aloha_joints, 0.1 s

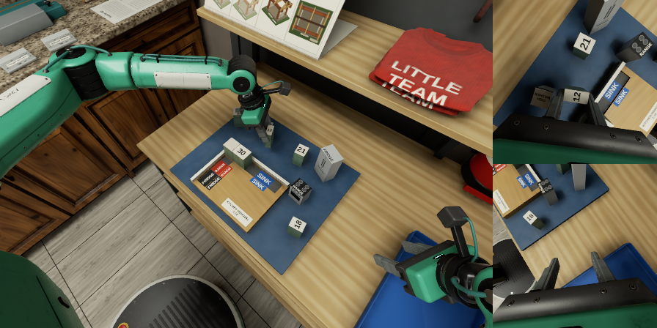R joints 41 48 -29 104 -103 91 -29, 602 -286 175, 19 41 -89, 91 -42 0, 58. L joints 80 34 -88 81 88 -67 -17, 705 137 118, 14 -30 -94, -89 -45 1, 37. Torso joints 585. Base. Camera 344 -157 691, 35 39 -85, 69 -72 -5
[1.391, 0.595, -1.529, 1.419, 1.537, -1.170, -0.303, 0.34, 0.718, 0.841, -0.504, 1.821, -1.801, 1.589, -0.502, 0.53, 0.585, 0.000, 0.000, 0.000]

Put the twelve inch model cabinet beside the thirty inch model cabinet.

[1.426, 0.651, -1.543, 1.534, 1.510, -1.174, -0.081, 0.25, 0.720, 0.841, -0.505, 1.821, -1.801, 1.591, -0.501, 0.53, 0.585, 0.000, 0.000, 0.000]
